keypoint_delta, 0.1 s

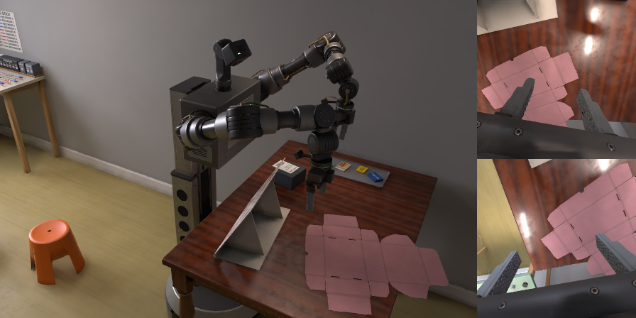R 263 823 1185, 0 100 0, 49 0 87, 110. L 400 791 1556, -11 99 -6, 71 12 70, 63. Base. Camera 1184, 0 50 87, 100 -1 0

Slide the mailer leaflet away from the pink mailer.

R500500500 L478512488481500478488493511 B500500500
